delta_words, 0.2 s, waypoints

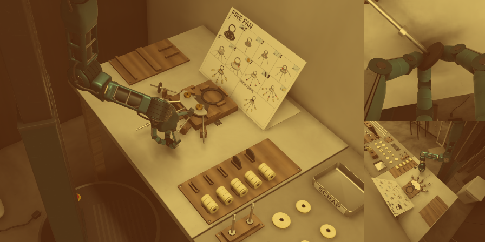R -38 1278 1156, 2 100 3, -24 4 -97, 15, tips 0 -11 153, 24 14 152, -7 4 152. Base. Camera 1324, 1 71 70, 100 -1 0

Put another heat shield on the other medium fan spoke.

R right 6 away 10 tipaway 0 close 14t500511495i499500501m506496497 B500500500
